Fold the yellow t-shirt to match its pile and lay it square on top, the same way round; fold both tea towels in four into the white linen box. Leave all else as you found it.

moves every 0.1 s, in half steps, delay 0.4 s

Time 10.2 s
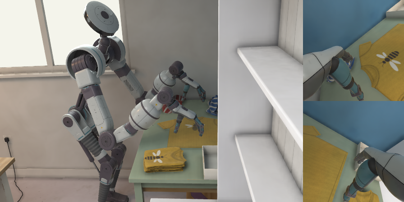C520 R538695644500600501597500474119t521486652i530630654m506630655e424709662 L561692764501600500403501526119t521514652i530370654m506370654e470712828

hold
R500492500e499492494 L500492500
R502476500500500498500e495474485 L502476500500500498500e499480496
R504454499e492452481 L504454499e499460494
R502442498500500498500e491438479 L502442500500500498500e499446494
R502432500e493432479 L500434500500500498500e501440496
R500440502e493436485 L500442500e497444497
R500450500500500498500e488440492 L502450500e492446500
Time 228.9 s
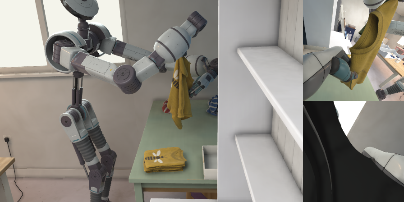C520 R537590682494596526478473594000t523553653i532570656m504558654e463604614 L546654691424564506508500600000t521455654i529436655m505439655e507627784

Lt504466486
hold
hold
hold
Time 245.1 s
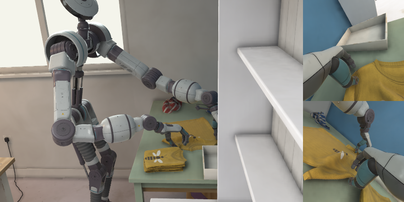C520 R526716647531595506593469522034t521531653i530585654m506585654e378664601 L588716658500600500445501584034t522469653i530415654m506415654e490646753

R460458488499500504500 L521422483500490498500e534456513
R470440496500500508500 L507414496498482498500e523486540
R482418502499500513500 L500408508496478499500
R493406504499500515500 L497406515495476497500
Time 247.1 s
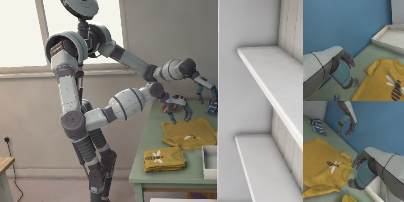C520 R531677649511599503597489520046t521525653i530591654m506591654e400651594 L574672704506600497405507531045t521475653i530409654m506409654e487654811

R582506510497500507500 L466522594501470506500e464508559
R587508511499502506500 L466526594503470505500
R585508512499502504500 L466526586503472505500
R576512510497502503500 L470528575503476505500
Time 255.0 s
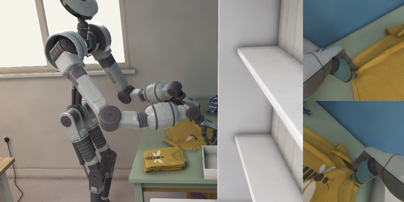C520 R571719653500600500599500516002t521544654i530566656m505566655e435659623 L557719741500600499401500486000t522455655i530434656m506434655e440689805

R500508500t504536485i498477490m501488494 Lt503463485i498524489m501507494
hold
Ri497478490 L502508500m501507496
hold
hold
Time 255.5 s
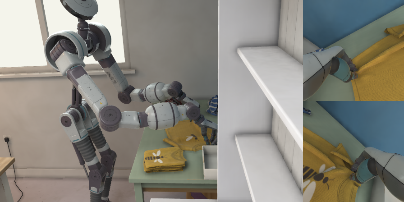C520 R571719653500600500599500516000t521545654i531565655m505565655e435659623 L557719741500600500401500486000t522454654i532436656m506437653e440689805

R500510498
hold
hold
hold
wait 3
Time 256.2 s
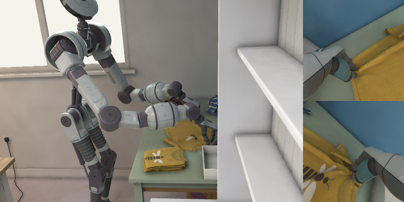C520 R571719653500600500599500516000t520545654i530564655m505565655e435659623 L557719741500600499401500486000t522453654i531435656m506438653e440689805

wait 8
R501488496 L500486502502502502500
R501464494 L500462502502504502500
R505438493500498500500 L503436503502506500500
R504424499502496500500 L501424506502508498500
R508422508502496498500 L497420513501508496500
R514422515501496494500 L492420518501510496500
R517424521501496494500 L491422523503510493500e518486535
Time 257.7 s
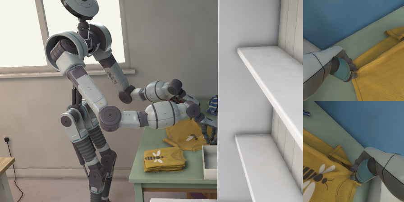C520 R572712652500600500599500517000t520545654i530564655m505565655e435657621 L558712741500600500401500488000t522453654i531435656m506438653e442688806

R519422520503496493500 L493422522503510493500
R517424519503494493500 L493422516503510495500
R513420513503496493500 L496418511503510495500
R512418506501498496500e516470488 L498418509501508496500
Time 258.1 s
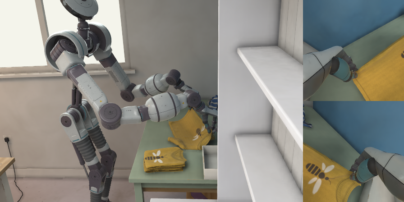C520 R574695655504600500598496520000t520545654i530564655m505565655e437653619 L557694745505600502400505495000t522453654i531435656m506438653e446686811

R509420502501500496500e518468488 L501418506502506498500
R509418502501500496500 L503416505502506498500
R509420502502500498500 L503418503502506498500
R508418500502500498500 L503420503502506498500
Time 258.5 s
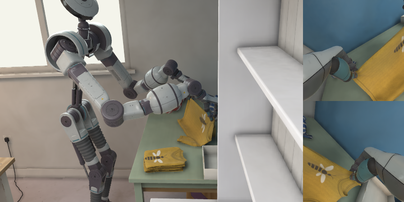C520 R578678658509600502597491522000t520545654i530564655m505565655e441648617 L556677747510600503400510502000t522453654i531435656m506438653e451682815

R506416501501500496500 L506416501503506497500
R506418501501500496500 L506418501503504497500
R504420501501500496500 L508420500502504498500
R504424499 L508426498502506498500
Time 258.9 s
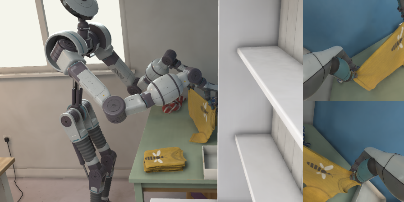C520 R580660658512599503597488522000t520545654i530564655m505565655e445642615 L557659748512599503401512506000t522453654i531435656m506437653e460677815

R504434499502500498500 L510432498501504496500e544466496
R504446501 L508448498502504498500
R502462500 L506460499
R500476500500500498500 L504478499
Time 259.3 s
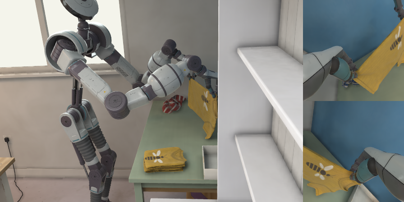C520 R581643658515599503596485522000t520545654i530564655m505565655e448636614 L558642748515599504402515510000t522453654i531435656m506437653e470671812

L502492500
hold
hold
L500500502500500498500
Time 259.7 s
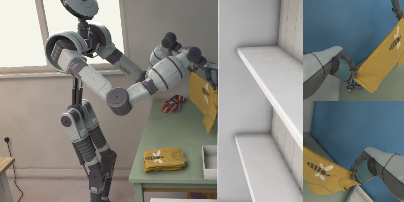C520 R581633658516599504596483522000t520545654i530564655m505565655e451632614 L560633748516599505402516512000t522453654i531435656m506437653e476666811

hold
hold
hold
hold
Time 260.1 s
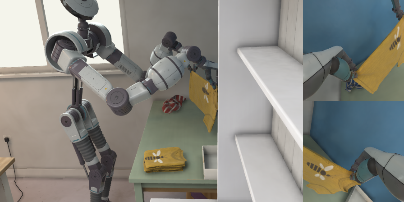C520 R581633658517599504596483522000t520545654i530564655m505565655e450632614 L560633748517599504402516512000t522453654i531435656m506437653e476666811

hold
L500500500
hold
hold
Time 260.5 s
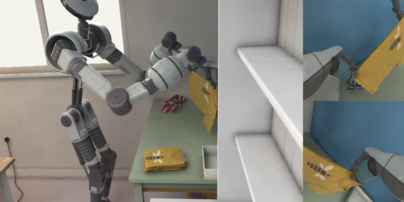C520 R581634658517599504596483522000t520545654i530564655m505565655e450632614 L560633748517598504402516512000t522453654i531435656m506437653e476666812

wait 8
R511510502 L511510502
R520520506 L520522506
R522534507 L523536509
R516540507500498500500 L516542507
R496542501 L496544501498502502500
R476538493500500500500 L476542495
R460534488 L461538490
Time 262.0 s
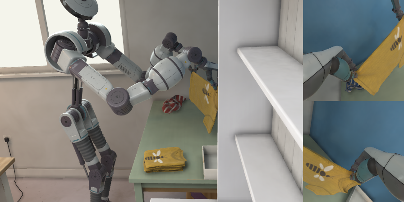C520 R584636659516599504596483522000t520545654i530564655m505565655e452633616 L562636748517599505402516512000t522453654i531435656m506437653e474667812

R457532489500500502500e461518474 L457534489
R459532489 L459534491
R461532492 L461538490500500502500
R461538492500500502500 L461542490501500504500
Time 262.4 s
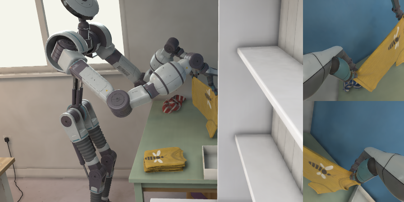C520 R582645659516599504596483523000t520545654i530564655m505565655e447638615 L561645749515599504402515513000t522453654i531435656m506437653e468672814

R463538492 L463538490
R463536490498500502500 L463538492498500502500
R463536492 L463540492
R463538490501500504500 L463540492501500504500
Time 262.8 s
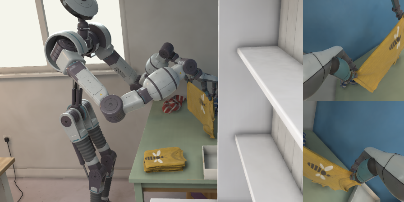C520 R573652657516599504596484523000t520545654i530564655m505565655e439642610 L552653746515599504402515512000t522453654i531435656m506437653e460677816

R465538491501500504500 L463542492501500504500
R465538491 L463542492
R465540491499500504500 L463542492498500502500
R465538491 L465540491499500504500
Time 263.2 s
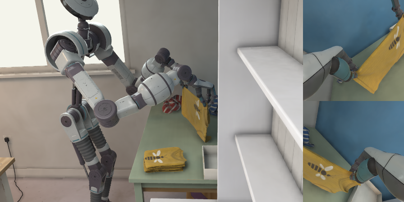C520 R565660655515599503596485523000t520545654i530564655m505565655e431646606 L544661744514599503402513512000t522453654i531435656m506437653e452681817

R466538493 L465540491
R467542491499500504500 L465542491499500504500
R468540493 L465542491
R472534492 L470538493e468508511
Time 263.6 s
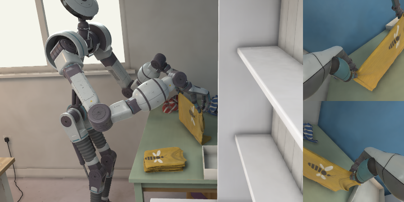C520 R558668653512599503597488523000t520545654i530564655m505565655e424649604 L536670743512599503401511512000t522453654i531435656m506437653e443685818

R474534494501500504500 L472534494500500502500
R480528494 L477528497
R485520497 L483520496498500502500
R491512498 L489512498
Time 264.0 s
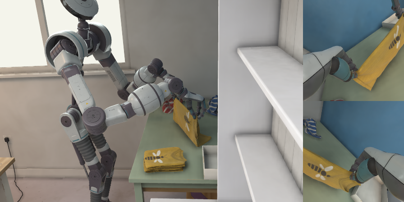C520 R551676652510599502597489523000t520545654i530564655m505565655e417652602 L529679741509600502401509512000t522453654i531435656m506438653e435688820

hold
hold
hold
hold
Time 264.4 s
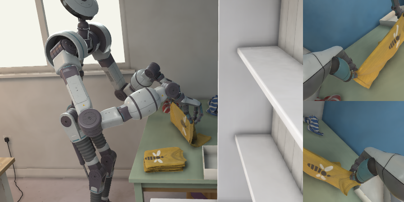C520 R547681651509600503597491523000t520545654i530564655m505565655e413653601 L525684740508600502401508512000t522453654i531435656m506438653e431689821

hold
L500500500
hold
hold
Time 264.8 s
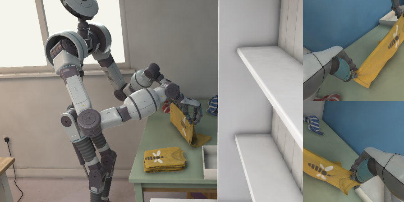C520 R547682651509600503597491523000t520545654i530564655m505565655e413653601 L524684740508600502401508512000t522453654i531435656m506438653e431689821

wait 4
R504510501 L502510500502498498500
R511522502499498496500 L504522501501498496500
R517532504499498494500 L509532502501496494500
R522534505500500492500 L513534503502496491500
R525534509502500491500 L519534504502496489500
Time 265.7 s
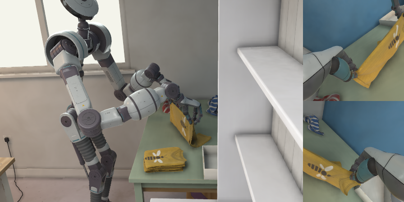C520 R547682651509600503597491522000t520545654i530564655m505565655e413654601 L524684740508600502401508512000t522453654i531435656m506438653e431689821

R524536507502500491500 L524534507502496489500
R526534506502500489500 L526534506502494489500
R526536506502500489500 L524534507502494489500
R526536506502500489500 L524534505500494490500
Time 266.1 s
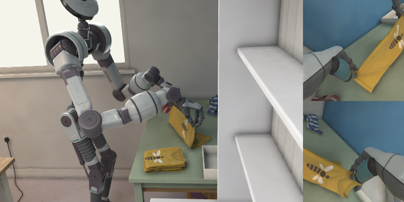C520 R551688652513599503596487523000t520545654i530564655m505565655e413657605 L527691740513599504401513509000t522453654i531435656m506437653e426690822

R526536506504500489500 L524532505500494490500e489502505
R525536509504500489500 L524532507502494489500
R526536506502500489500 L524532507501492487500
R526534506502500489500 L526530506499492488500
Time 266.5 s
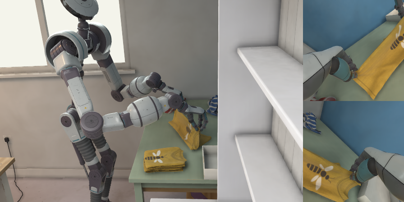C520 R557696653519598504595480523000t520545654i530564655m505565655e414661609 L532698742520598505402519506000t522453654i531435656m506437653e424691822

R526536506504500489500 L526530506499492488500t503467486
R528532508503500487500 L528528508499492488500
R533528509503500487500 L528524508501490485500
R537522510503500487500 L533520509501490485500
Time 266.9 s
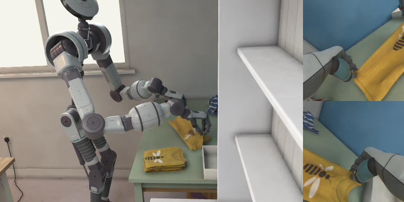C520 R563703654526596506594473523000t520545654i530564655m505565655e415664613 L538705743527596507404527501000t522453654i531435656m506437653e421691822

R539520508503500487500 L535520509499492486500
R539520510501500487500 L537518508499492486500
R537520510502500489500 L535518509499492488500e506502488
R535518509502500491500 L533516509498492490500e508500488
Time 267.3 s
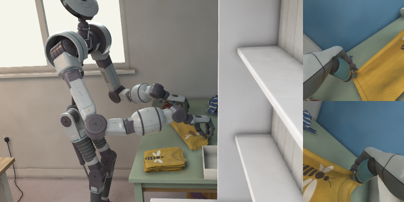C520 R569709656534594509591465522000t520545654i530564655m505565655e417667618 L544710745535593509407535495000t522452654i531435656m506437653e420693819

R530516507502502491500 L528514508498492492500e506502488
R524516507501502494500 L522514505498494492500
R515516505501500496500 L515514503
R511502502 L511504502499498496500
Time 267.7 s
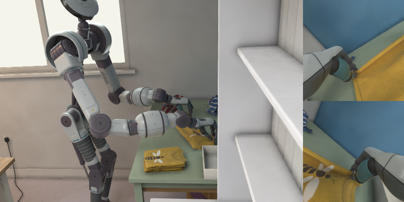C520 R578713658541591510588458522000t520545654i530564655m505565655e422667623 L552714746542590510410543489000t522452654i531435656m506437653e421693816

R502500500500500498500
hold
hold
hold
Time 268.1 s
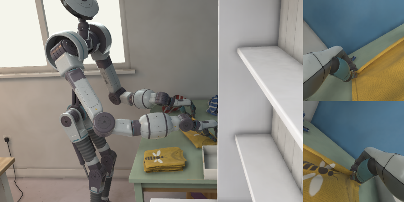C520 R583716659545589511586454521000t520546654i530564655m505565655e425667625 L557716748545589511413546485000t522452654i531435656m506437653e421693814

hold
R506502501502500498500 L502500502502500498500
R511502502501500496500 L507502503501500496500
R513504503503500493500 L509504502501498494500
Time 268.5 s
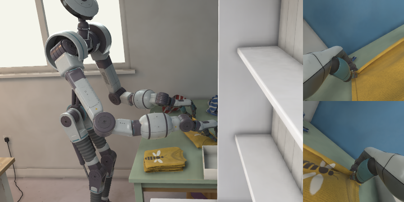C520 R582716659545589510586454521000t520546654i530564655m505565655e425667625 L557716748546588511413547485000t522452654i531435656m506437653e421694814

R513504503502500491500 L511504502502498491500
R513504503502500491500 L509504502502498491500
R513506503503500493500 L509502502501500494500
R511506504503500493500 L507502503501500494500
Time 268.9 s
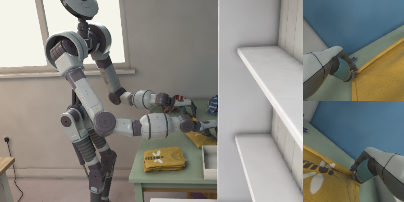C520 R584717659548587511585451520000t520546654i530564655m505565655e426667626 L558717748548587511414549485000t522452654i531435656m506437653e421694814

R509506502 L507502503
hold
R502504502
hold
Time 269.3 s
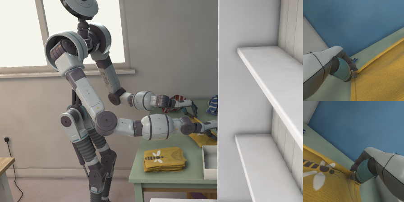C520 R587717660552584513582446519000t520546654i530565655m505565655e428666626 L560717748552584512417554485000t522452654i531435656m506437653e421694813

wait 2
R504504501t504530488i499481492m502492496 L504500501t503471488i497521491m500505497
R505502503t503513494i499496496m501503498 L506500501t501488494i499502498m500495499
R507500503t501494499i498513500m501513500 L506498501t500508499i496487500m500486501
R507498503t500486500i498513499m500517500 L506498501t499516500i493480500m500486501
R506494501t501482501i499519500m500516501 L507496503t500520501i497482499m500483501
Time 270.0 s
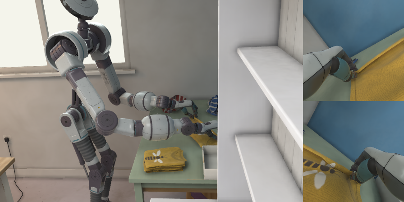C520 R588717660553584513582446519000t520546654i530565655m505565655e429666626 L560717748553584513417554485000t522452654i532435656m506437653e421694813

R504496501t500484501i500511500m500508500 L505498503i499490499m500490501
R504502501t500488500i500505500m500502500 L504500501t500509501i499497500m500495501
R504504501t500490500 L504502501t499508501
R504506501 L506504501i500501500m500501500
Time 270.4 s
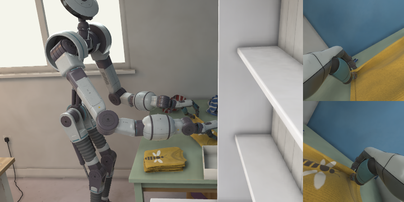C520 R589716661553584513582446519017t521540653i530576654m506580655e430665627 L562717749553584513417554485018t522460653i531422655m506423654e422694813

R504506501 L506504501
Rt500494502
Lt500505501
Rt501496502
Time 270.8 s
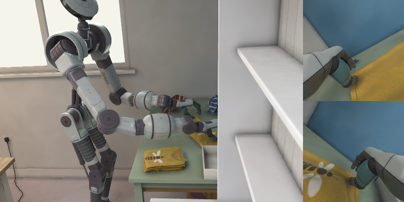C520 R590715661553584513582445519033t521531652i530584654m506584655e431665627 L562716749553584512417554485031t522467653i529416655m506416655e422693813

hold
R500506500t501493501i500503500m500503500 L502502500t500507501i500497500m500497499
R500484500499502504500t501488501i500507500m500507500 L500482500501502504500t500512501i500493500m500494500
R500458500498504511500t501487500 L498456500501506512500t500514501i500493500m500493500e521490520
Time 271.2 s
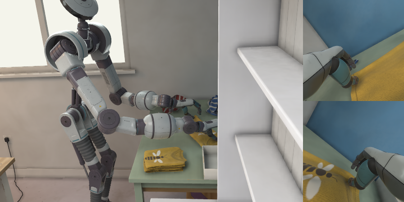C520 R590715661553584513582446519033t521530653i530584654m506584655e431665627 L563716749553584512417554485032t521469653i530416654m506416655e423693813

R498434498498508517500t500490500 L498434500500512518500t500511500e538480530
R493424495499510521500t499501500 L497426497501516520500t500499500e549474536
R482438494498514519500t499506500 L498438490501524520500t500494500e550472540
R477454487498518517500e492508502 L503452485500530518500e549472544
R470462484499518515500t500504499 L508458480500532516500e553468543
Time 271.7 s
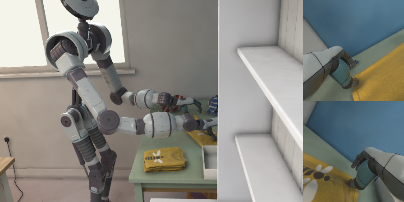C520 R590710661549587511585450518051t522519654i530590654m506591655e430667629 L563710749548587511414550487050t521480654i530410654m506410655e427692816

R467460479499518513500 L508460474499532515500e556466539
R460466478499518513500t500501500 L507466468499532515500e556464530
R456472477497518515500 L508472463499532515500
R454474478497518515500 L512472462499532515500
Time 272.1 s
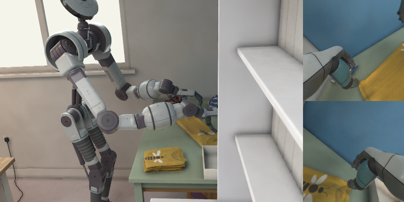C520 R586698659538592506592462509047t521523654i530591654m506591655e429668630 L562698747538592505408538503047t521476654i530409654m506409655e437686824

R452480478499518515500 L514476460500532516500
R450484478499518515500 L513480458500534516500
R450482480499518515500 L513480456497534515500
R451484484499520515500 L513482458499532513500
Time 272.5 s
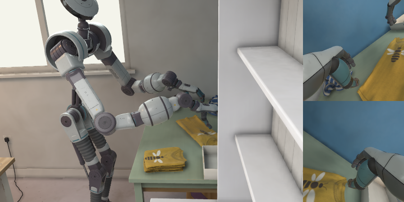C520 R577690654529596501596471497046t521525653i530591654m506591655e426669628 L564690739529596498408529525047t521476654i530409654m506409655e449678829

R452488488501522512500 L513482458500532510500
R451488491502522508500 L513482456502534508500
R449488493502524508500 L514484452503534505500
R447490493502524508500 L515486449503534505500
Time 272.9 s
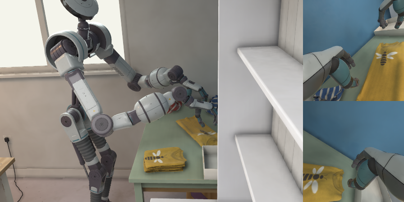C520 R566686650520598498597480484046t522525653i530591654m506591655e422670627 L566686730518598493413519546047t521476654i530409654m506409655e461671829

R448490495502524508500 L515488447503534505500
R444492496502524508500 L516488445503534503500
R444492498501524506500e482512502 L516490443503534503500
R446494498501522506500e482510502 L514490446501532504500
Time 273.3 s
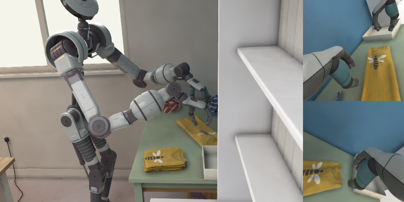C520 R555683648514599497594485468046t521525653i530591654m506591655e418674628 L568683721512599492426514566047t521476654i530409654m506409655e472664824

R451500499502518508500 L514494452501528504500
R461498501501514506500 L512494460503522503500
R472502502499512504500 L510498471503516503500
R484504504 L505500485
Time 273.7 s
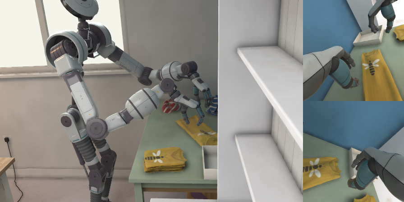C520 R543681647510599496587489452046t521525653i530591654m506591655e413677629 L571680709507600493444510583047t521476654i530409654m506409655e482658816

R495502503 L501500494
R498500500500500502500
hold
hold
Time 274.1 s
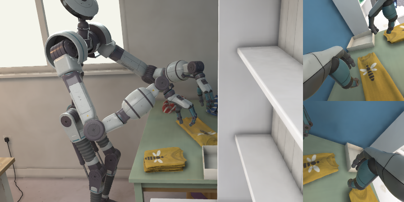C520 R536681647507600496582492443046t521525653i530591654m506591655e411678631 L573679702503600494457507590047t521476654i530409654m506409655e487654809

B504495500
B511487500
B518479500
B523473500
